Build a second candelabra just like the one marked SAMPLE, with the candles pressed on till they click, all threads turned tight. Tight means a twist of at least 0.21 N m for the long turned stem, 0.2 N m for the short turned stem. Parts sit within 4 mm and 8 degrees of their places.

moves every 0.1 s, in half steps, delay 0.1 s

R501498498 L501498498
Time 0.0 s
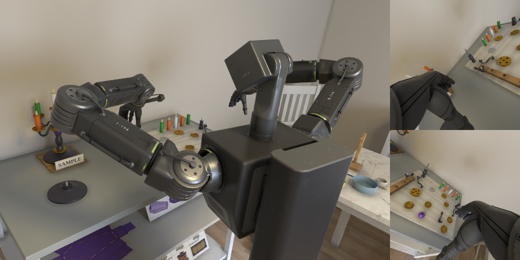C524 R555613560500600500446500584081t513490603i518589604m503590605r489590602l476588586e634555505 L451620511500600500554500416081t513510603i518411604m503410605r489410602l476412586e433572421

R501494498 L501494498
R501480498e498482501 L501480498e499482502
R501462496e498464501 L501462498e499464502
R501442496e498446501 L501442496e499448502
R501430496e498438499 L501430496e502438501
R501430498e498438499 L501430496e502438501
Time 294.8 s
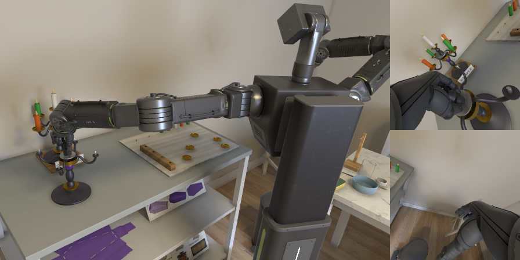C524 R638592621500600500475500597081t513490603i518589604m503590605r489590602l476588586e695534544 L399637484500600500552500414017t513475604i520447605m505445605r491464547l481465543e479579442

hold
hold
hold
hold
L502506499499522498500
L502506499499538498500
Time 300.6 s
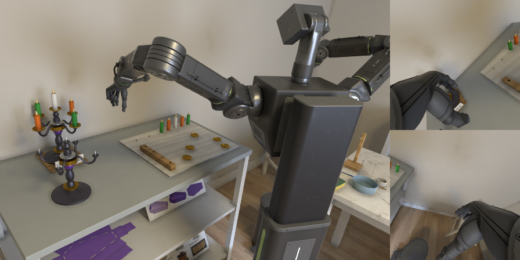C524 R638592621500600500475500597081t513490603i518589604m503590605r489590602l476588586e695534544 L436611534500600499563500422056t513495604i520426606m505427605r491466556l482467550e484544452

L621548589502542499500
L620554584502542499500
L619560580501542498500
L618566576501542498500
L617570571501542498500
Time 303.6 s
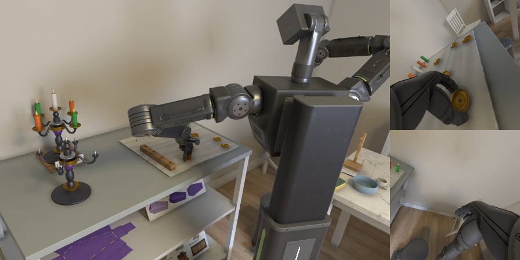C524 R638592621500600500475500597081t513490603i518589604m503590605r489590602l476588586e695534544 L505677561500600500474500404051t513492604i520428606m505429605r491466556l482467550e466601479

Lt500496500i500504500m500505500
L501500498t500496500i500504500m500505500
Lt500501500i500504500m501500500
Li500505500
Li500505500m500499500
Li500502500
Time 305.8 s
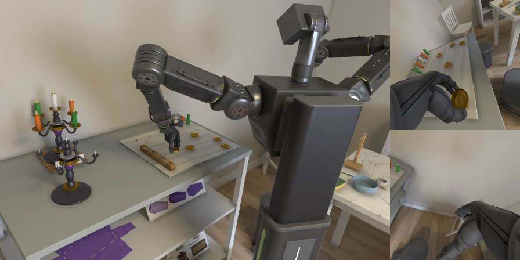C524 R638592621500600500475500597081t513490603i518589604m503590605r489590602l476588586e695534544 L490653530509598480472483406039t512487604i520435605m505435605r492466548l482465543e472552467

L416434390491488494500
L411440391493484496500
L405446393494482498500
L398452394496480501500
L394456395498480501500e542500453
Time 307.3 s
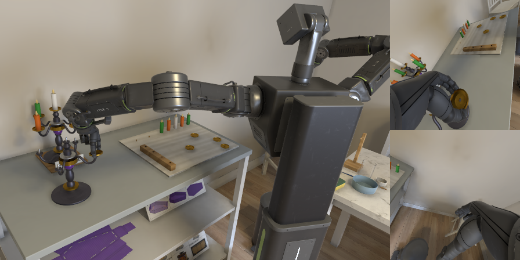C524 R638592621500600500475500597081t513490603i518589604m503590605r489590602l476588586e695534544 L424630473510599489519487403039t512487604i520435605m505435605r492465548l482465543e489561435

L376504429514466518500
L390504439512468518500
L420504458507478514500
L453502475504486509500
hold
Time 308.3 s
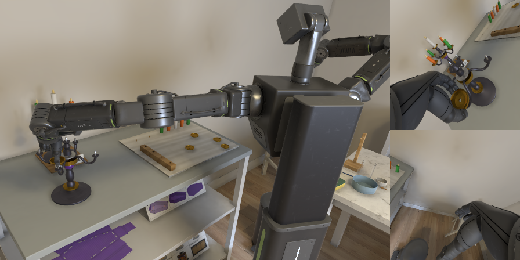C524 R638592621500600500475500597081t513490603i518589604m503590605r489590602l476588586e695534544 L400632460500600499541499409040t514487604i520435606m505435605r492464547l482465543e480576441

L502498501
L502504501498500501500
L502510501495500503500
L502516501
L500520500
L502528501
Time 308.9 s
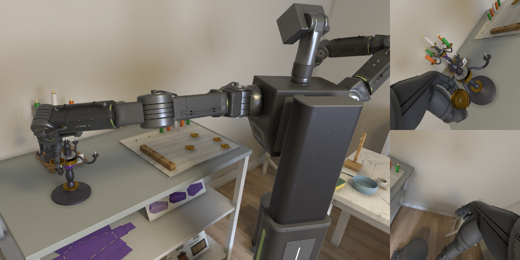C524 R638592621500600500475500597081t513490603i518589604m503590605r489590602l476588586e695534544 L400633461499600497541498409040t513487604i520435606m505435605r492464547l482465543e480576441

L502530501
L502522499
hold
L502502499
hold
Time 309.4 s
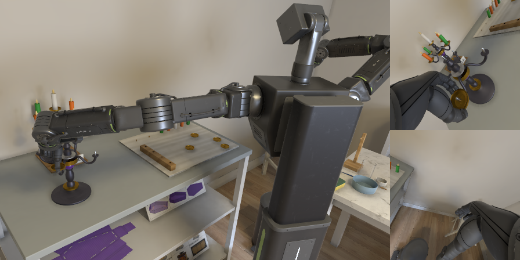C524 R638592621500600500475500597081t513490603i518589604m503590605r489590602l476588586e695534544 L400638461499600497541498409040t513487604i520435606m505435605r492464547l482465543e480578441

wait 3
L502500501
L502502501
hold
Lt499491499
hold
Lt499490498
Lt500488498i500506499m500505499
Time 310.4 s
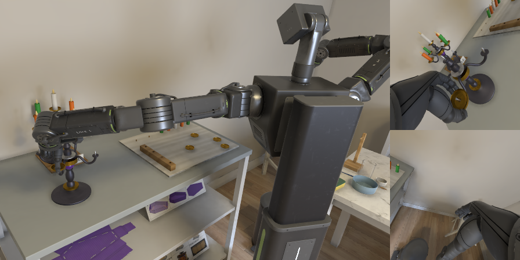C524 R638592621500600500475500597081t513490603i518589604m503590605r489590602l476588586e695534544 L400638461499600497541498409040t512487604i520435606m505436605r492464547l482465543e480579441

hold
Lt500495500i500502500m500502500
Lt500501500i500499500m500499500
Lt500501500i499499500
Lt500502500i499498500m500498500
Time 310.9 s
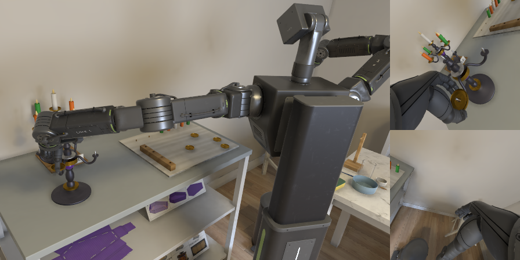C524 R638592621500600500475500597081t513490603i518589604m503590605r489590602l476588586e695534544 L400638461499600497541498409041t512488604i520435606m505435605r492464547l482465543e480579441

L502488499t500502500i500497500m500498500
L502474499t500501500i500499500m500499500
L513456506500502500500t501506500i500494500m500493500r500500501l500500501
L529444514500506500500t501505500i500494500r500503503l500500503
L558446537502510501500r500502505l500501503
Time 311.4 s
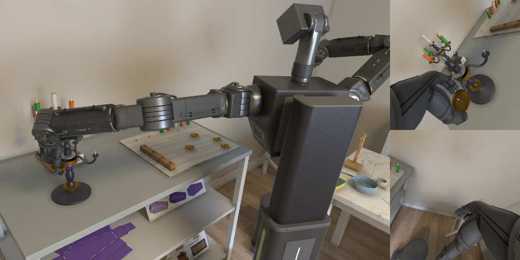C524 R638592621500600500475500597081t513490603i518589604m503590605r489590602l476588586e695534544 L400636461499600497541498409047t512491604i520431606m506432605r492464547l482465543e480577441

L587456563502514501500r500501503l501502505
L605472586502516501500r500500502l501502503
L615488602502518501500r500500502
L618502609502520499500l500500502e545462471
L619514613502522499500r500500502e531466484
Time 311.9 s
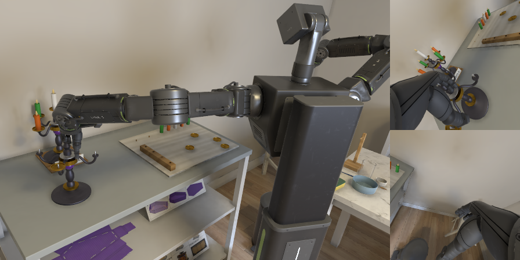C524 R638592621500600500475500597081t513490603i518589604m503590605r489590602l476588586e695533544 L413629470498600497534498406056t513495604i520426606m506427605r492466552l482467548e490568432

L617522612502524499500r500500502e521470493
L614526614502524499500e508474502
L612530613502526499500r500500502e495478511
L612534613503526497500
L610538613503526497500
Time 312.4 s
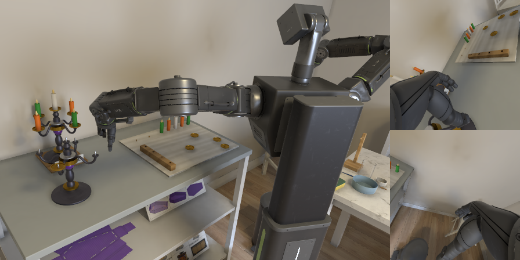C524 R638592621500600500475500597081t513490603i518589604m503590605r489590602l476588586e695534544 L437632494498600498519498402056t513495604i520426606m506427605r492466555l482467550e494562430

L610540615502526499500
L607540616502526499500
L605542616502526499500
L604544615502526499500
L601546616501526498500
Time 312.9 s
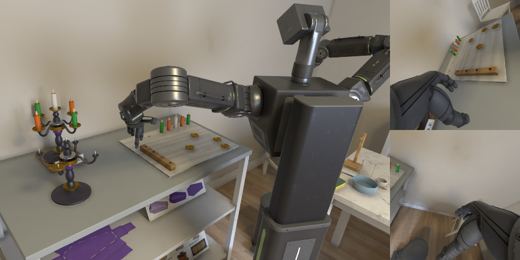C524 R638592621500600500475500597081t513490603i518589604m503590605r489590602l476588586e695534544 L457640517498600498501498400057t513495604i520426606m506427605r492466556l482467550e487558438

L601548616501526498500
L601550616502526499500e424506629
L601552616503526497500e429546616
L601552618505524497500
L596554619505522497500
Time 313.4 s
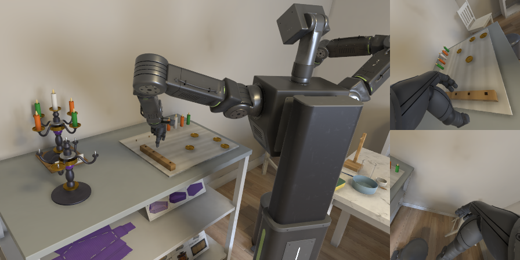C524 R638592621500600500475500597081t513490603i518589604m503590605r489590602l476588586e695534544 L474648537498600498486497401057t513495604i520426606m506427605r492466556l482467550e472558460

L590554620504522499500
L584556620502520501500
L581558621502520501500
L578560625502520501500
L576564624502520501500
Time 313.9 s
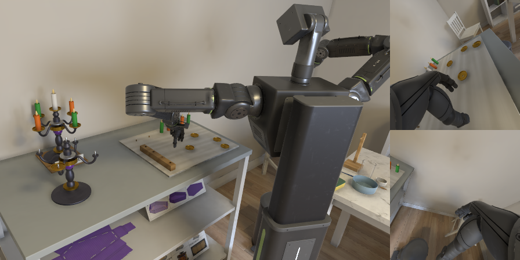C524 R638592621500600500475500597081t513490603i518589604m503590605r489590602l476588586e695534544 L494660562500600499469499405057t513495604i520426606m506427605r492466556l482467550e464586477

L568562618502518501500
L556558606502516501500e536602605
L539542577
L523524546501506502500
hold
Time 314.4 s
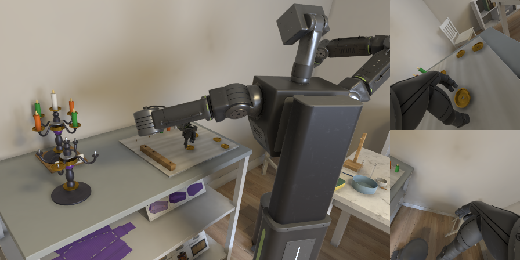C524 R638592621500600500475500597081t513490603i518589604m503590605r489590602l476588586e695534544 L507672584501600500458500409057t513495604i520426606m506427605r492466556l482467550e469610497

hold
hold
hold
hold
hold
L499500498
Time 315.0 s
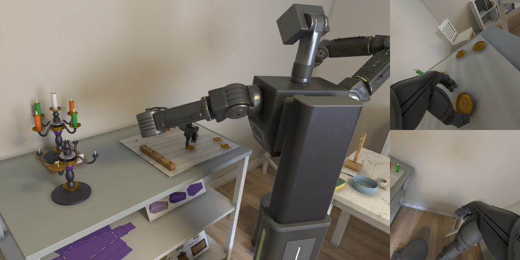C524 R638592621500600500475500597081t513490603i518589604m503590605r489590602l476588586e695534544 L508673587499600500457500410057t513495604i520426606m506427605r492466556l482467550e470612499

hold
L497500497
hold
hold
L501498498
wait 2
L501510496
L502520494501500498500
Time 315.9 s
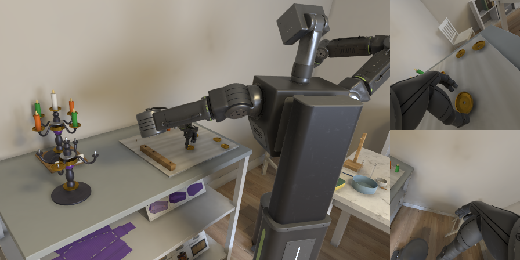C524 R638592621500600500475500597081t513490603i518589604m503590605r489590602l476588586e695534544 L507674587499600500457500410057t513495604i520426606m506427605r492466556l482467550e470612499

L502524494
L501520496t500496500i500502500m500503500
L501514498t500494500i500504500m500505500
Lm500505500
L501504498t500495500i500504500m500505500
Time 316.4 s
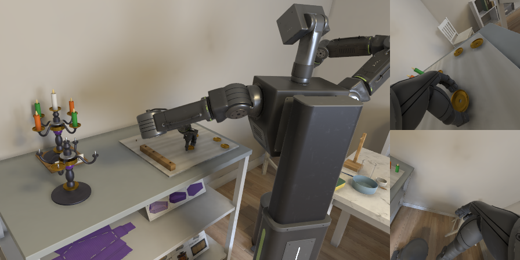C524 R638592621500600500475500597081t513490603i518589604m503590605r489590602l476588586e695534544 L507677586500600500457500410054t513494604i520427606m506428605r492466556l482467550e470613499

Lt500495500i500504500m500505500
Li500504500m500505500
Lt500501500i500505500m500501500
Li500505500
Lt500499500i500501500m500501500
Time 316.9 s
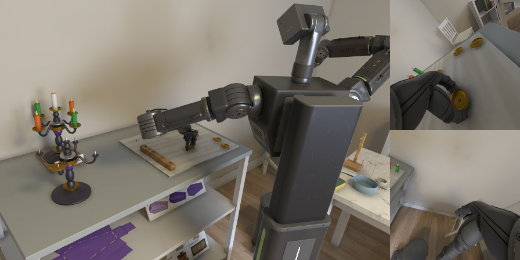C524 R638592621500600500475500597081t513490603i518589604m503590605r489590602l476588586e695534544 L508678586500600500457501410043t513489604i520434606m505434605r492466556l482467550e470613499

Lt500492499i500501499m500503499r500500499l500500499
Lt501487499i500502499m500505499r500500497l500500498
Lt501486498i499505499m500506498l501500498
L501498498t501488499m500506499l501500498
L501490498i499507500m500507499r500500498l501500498
L499480498r500500498l500500498
L485460488500494500500t501488498r500500498l500500498
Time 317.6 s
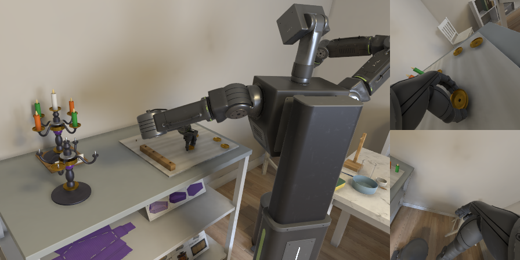C524 R638592621500600500475500597081t513490603i518589604m503590605r489590602l476588586e695534544 L507678586500600500457500410040t513487604i520434605m505434605r492466553l483467547e470613499

L465440476500486500500
L437426458500478500500r500500498l500500498
L416418444500472500500t500489499i500505499m500505499r500500498
L400420434500466500500t500491499
L395422430500464500500t500489499r500499498l500499499
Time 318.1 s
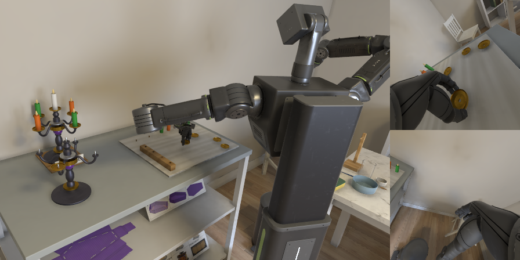C524 R638592621500600500475500597081t513490603i518589604m503590605r489590602l476588586e695534544 L500667582500600500466500406040t513487604i520435606m505435605r492467549l482467545e466604492

L391428427500462500500t501488498m500506498
L390430425500460500500t501487498i499506499l500499499
L388434422500458500500r499499499l500499499
L387436422500456500500m500506499
L387438420500456500500
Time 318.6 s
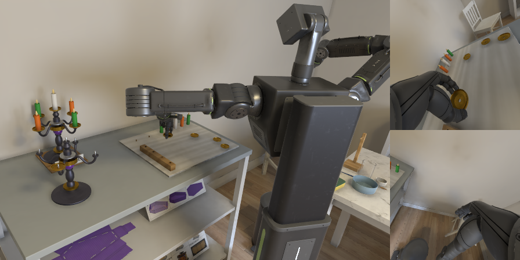C524 R638592621500600500475500597081t513490603i518589604m503590605r489590602l476588586e695534544 L478653568500600501491501400040t513487604i520435605m505435605r492466548l482465543e464582476

L385440419499456502500
L385442419499454502500e532418444
L386444417499454502500
L384446415500452500500
L385450413500452500500
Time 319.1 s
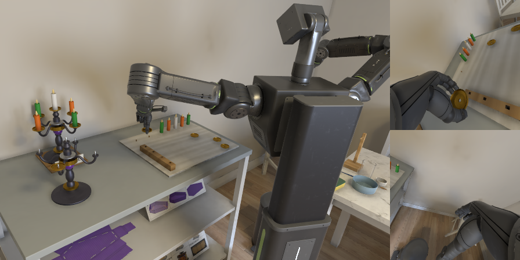C524 R638592621500600500475500597081t513490603i518589604m503590605r489590602l476588586e695534544 L456642552500600501521501402040t513487604i520435605m505435605r491465547l482465543e469563464

L385452413501452502500
L385454413501452502500
L385456411499452502500
L384458408499452502500
L384462407499454502500
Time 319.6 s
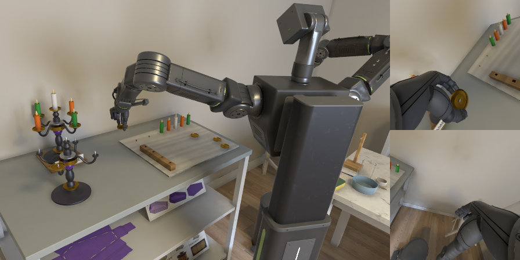C524 R638592621500600500475500597081t513490603i518589604m503590605r489590602l476588586e695533544 L433633536499600501551502414040t513487604i520435605m505435605r491465547l482465543e475554457

L384466407499454502500
L387470405499454502500
L387474403499456502500
L388480401499456502500
L389486397499458502500
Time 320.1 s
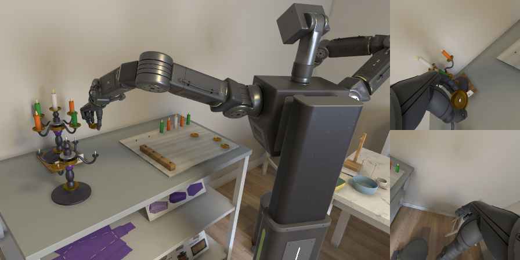C524 R638592621500600500475500597081t513490603i518589604m503590605r489590602l476588586e695534544 L410627518499600501575502434040t513487604i520435605m505435605r491465547l482465543e477554454

L392494394499458502500
L394500393499460502500
L397510391499462502500t502487498r500499500
L403522391498464501500
L418530399498470501500
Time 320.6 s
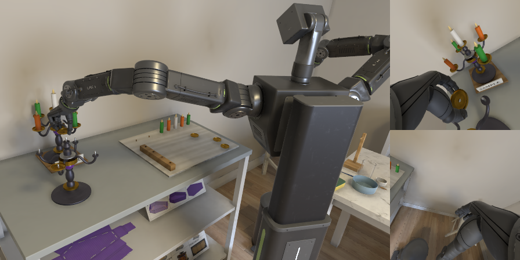C524 R638592621500600500475500597081t513490603i518589604m503590605r489590602l476588586e695534544 L390625500498600501589502455040t513487604i520435605m505435605r491465547l482465543e474561455

L434534414498474501500
L458526441
hold
hold
hold
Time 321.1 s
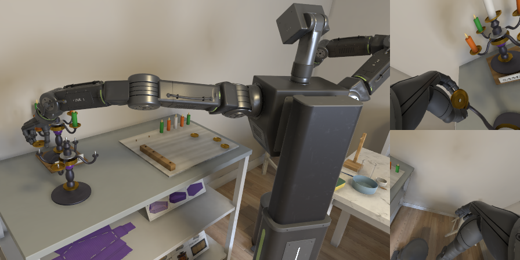C524 R638592621500600500475500597081t513490603i518589604m503590605r489590602l476588586e695534544 L376631483498600501596502472040t513487605i520435605m505435605r491464547l482465543e469570460

hold
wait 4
L504496499
hold
hold
hold
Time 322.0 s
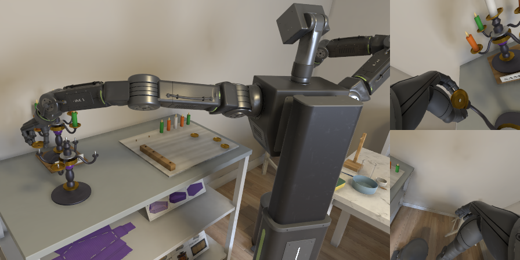C524 R638592621500600500475500597081t513490603i518589604m503590605r489590602l476588586e695534544 L375631483498600500596502472040t513487605i520435605m505435605r491464547l482465543e469571460

L503502497499500502500
L503508497
L505514497
L505518497
L502524499
L502528499
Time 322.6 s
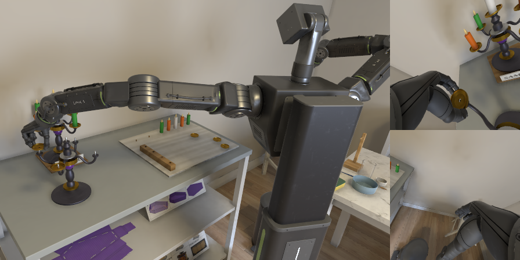C524 R638592621500600500475500597081t513490603i518589604m503590605r489590602l476588586e695533544 L376634482497600499596503472040t513487605i520435605m505435605r491464547l482465543e469571460

L502524499t500487498
hold
hold
hold
hold
hold
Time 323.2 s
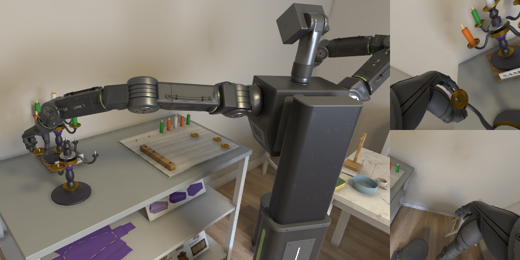C524 R638592621500600500475500597081t513490603i518589604m503590605r489590602l476588586e695534544 L375638482497600499596503472040t513487604i520435605m505435605r491464547l482465543e469573461

L502498499t500491499i499505500m500505499
Lt500497500i500502500m500502500
Lt500501500i500499500m500499500
L504494499t500501500m500499500
L502482499t500501500i500498500m500498500
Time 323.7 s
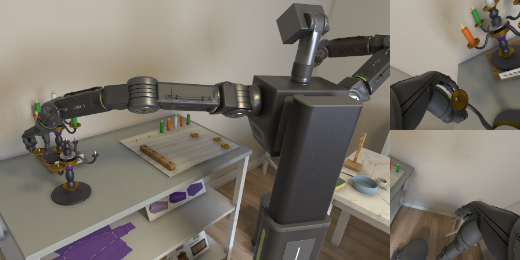C524 R638592621500600500475500597081t513490603i518589604m503590605r489590602l476588586e695533544 L375638482497600499596503472043t513489605i520434605m505434606r491464547l482465543e469573461

L506470502i500499500m500499500
L515462514t500503500i500497500m500497500
L530462533500504500500t500506500i500494500m500494500r500502502l500501501
L556470563500506500500r500502505l500502504
L576480587500510500500r500502505l500501503
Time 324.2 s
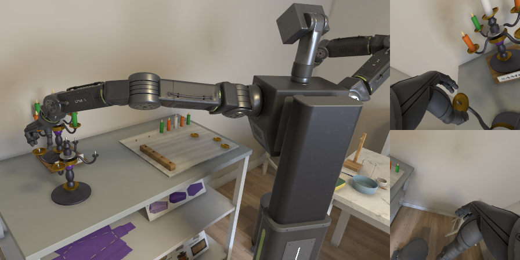C524 R638592621500600500475500597081t513490603i518589604m503590605r489590602l476588586e695533544 L378633485497600499596502472052t513493605i520429606m506429606r492466548l482466543e470570459

L590492605500512500500r500500503e519422505
L598500613500514500500r500500502l500500501e516426519
L601508616501514498500r500500502l500500501
L602512619502514499500l500500501
L603516617502514499500r500500502l501500501
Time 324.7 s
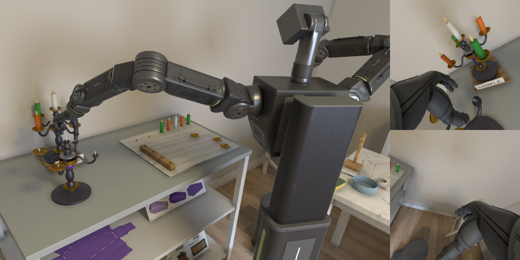C524 R638592621500600500475500597081t513490603i518589604m503590605r489590602l476588586e695534544 L394632505497600499593503465056t513495605i520427605m506427606r492467553l481467547e473556460

L603520617502516499500l501500501
L604522615502516499500l500500501
L604522615502516499500l500500501
L602524613502516499500l500500501
L600522612501516498500l500500501
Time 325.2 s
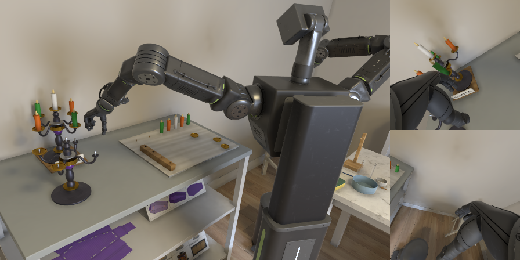C524 R638592621500600500475500597081t513490603i518589604m503590605r489590602l476588586e695534544 L412636526497600499590502456056t513495605i520427605m506427606r492467555l482467548e473552465

L601524610501518498500l500500501
L601526610501518498500
L603528611502518499500
L603528611502518499500
L603528609502516499500
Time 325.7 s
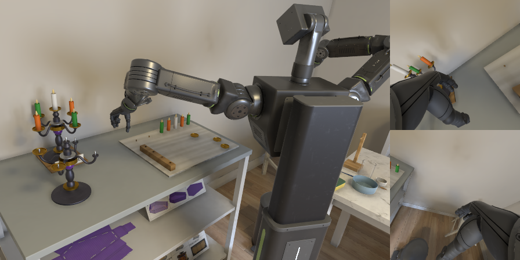C524 R638592621500600500475500597081t513490603i518589604m503590605r489590602l476588586e695534544 L433641550498600500584501445056t513495605i520427605m506427606r492467555l482467549e468562470

L602528606502516501500
L602530606502516501500
L602532604500518500500
L604532605501516498500
L606534605501516498500
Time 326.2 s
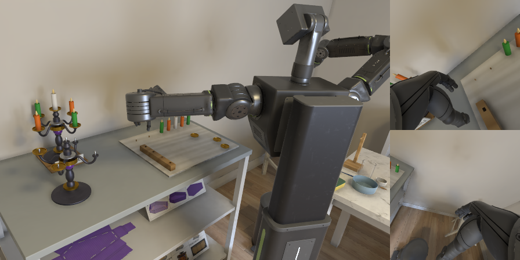C524 R638592621500600500475500597081t513490603i518589604m503590605r489590602l476588586e695534544 L453648571498600500577501436056t513495605i520427605m506427606r492467555l482467549e464589480

L607534603502516499500e532614602
L609536604502518501500e534586604
L609538602502516501500e535560609
L610540600500516500500e539546610
L610540598500516500500e543536609
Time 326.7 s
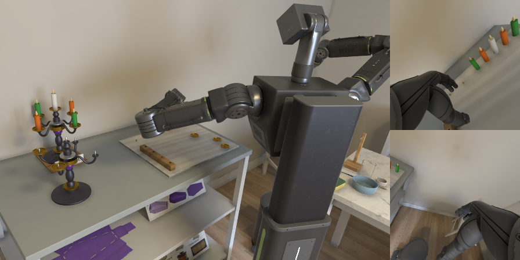C524 R638592621500600500475500597081t513490603i518589604m503590605r489590602l476588586e695534544 L474655592499600500570501429056t513495605i520427605m506427606r492467555l482467549e469611499

L611542596500516500500e547530608
L611544594502514499500e557532604
L610546590502514499500
L613548587502514499500
L612550582502514501500
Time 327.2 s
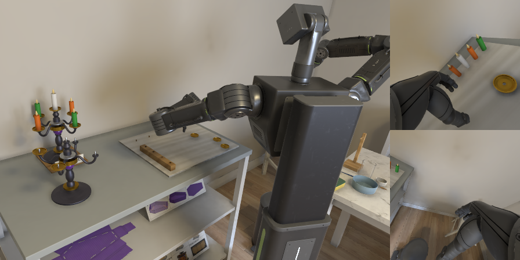C524 R638592621500600500475500597081t513490603i518589604m503590605r489590602l476588586e695534544 L495664611500600500563500422056t513495605i520427605m506427606r492467555l482467549e479618519

L605550572500512500500
L590544558
L561530535
L533516517502502499500
hold
